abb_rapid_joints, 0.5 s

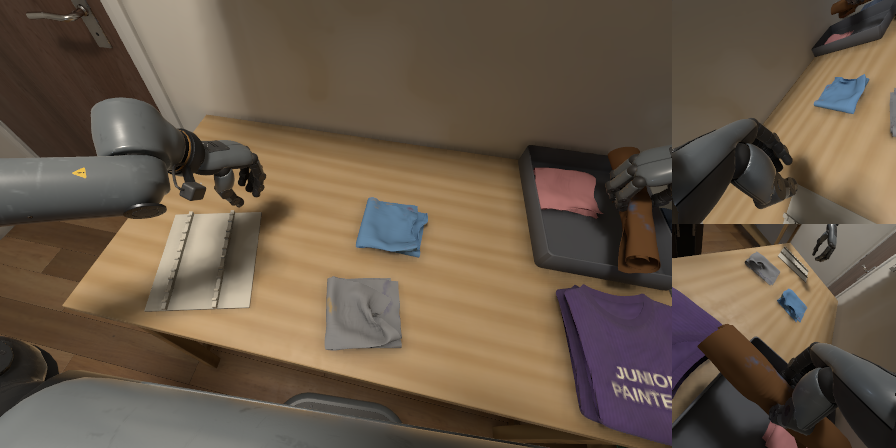R joints 38 86 -37 85 114 -76 -81, 544 -476 146, 12 -22 -97, 13 97 -21, 20, tips 17 25 124, 25 61 125, 6 61 124, -14 58 121. L joints 41 105 -59 143 59 -34 40, 466 226 146, 1 0 -100, -86 50 -1, 18, tips 17 -30 123, 25 -63 124, 6 -64 124, -14 -64 121. Torso joints 596. Base. Head 8 55. Camera 122 10 580, 57 8 -82, 14 -99 0
T_ROB_R: MoveAbsJ [38.0,86.4,-36.7,85.3,113.5,-76.3,-81.0], vmax, fine, tool0;
T_ROB_R: g_MoveTo 19.8;
T_ROB_R: Set_thumb [16.5,24.6,124.0];
T_ROB_R: Set_index [24.8,61.2,124.7];
T_ROB_R: Set_middle [5.6,60.5,123.9];
T_ROB_R: Set_ring [-13.6,58.3,121.2];
T_ROB_L: MoveAbsJ [40.7,104.6,-58.6,143.0,59.1,-34.3,40.2], vmax, fine, tool0;
T_ROB_L: g_MoveTo 17.7;
T_ROB_L: Set_thumb [16.7,-29.5,123.2];
T_ROB_L: Set_index [25.0,-63.3,124.4];
T_ROB_L: Set_middle [5.6,-64.1,124.3];
T_ROB_L: Set_ring [-14.1,-63.7,121.1];
Set_torso [596.4];
Set_base [0.0,0.0,0.0];
Set_head [7.9,55.1];

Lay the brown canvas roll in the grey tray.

T_ROB_R: MoveAbsJ [47.2,75.9,-39.8,68.7,104.5,-82.5,-86.4], vmax, fine, tool0;
T_ROB_R: g_MoveTo 4.6;
T_ROB_R: Set_thumb [17.0,30.1,123.0];
T_ROB_R: Set_index [24.8,57.5,124.0];
T_ROB_R: Set_middle [5.6,60.3,123.9];
T_ROB_R: Set_ring [-13.6,57.4,121.3];
T_ROB_L: MoveAbsJ [40.7,104.6,-58.6,143.0,59.2,-34.3,40.1], vmax, fine, tool0;
T_ROB_L: g_MoveTo 17.6;
T_ROB_L: Set_thumb [16.9,-29.1,123.0];
T_ROB_L: Set_index [25.0,-63.7,124.4];
T_ROB_L: Set_middle [5.6,-64.5,124.1];
T_ROB_L: Set_ring [-14.4,-64.1,121.3];
